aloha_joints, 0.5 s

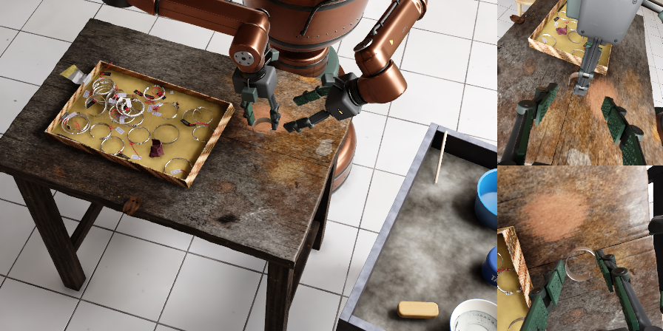R joints 33 101 -25 133 103 -76 93, 448 -389 106, 5 14 -99, 73 67 13, 53. L joints 104 -5 -60 33 128 -87 104, 517 -331 172, -54 -50 -68, -70 71 3, 76. Torso joints 327. Camera 1446 -956 1459, -53 28 -80, 46 89 0
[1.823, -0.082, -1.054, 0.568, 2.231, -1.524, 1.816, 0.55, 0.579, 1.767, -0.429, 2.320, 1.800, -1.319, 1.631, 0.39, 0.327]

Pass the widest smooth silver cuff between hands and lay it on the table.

[1.800, -0.130, -1.116, 0.588, 2.265, -1.448, 1.801, 0.55, 0.578, 1.771, -0.427, 2.320, 1.804, -1.317, 1.628, 0.35, 0.326]
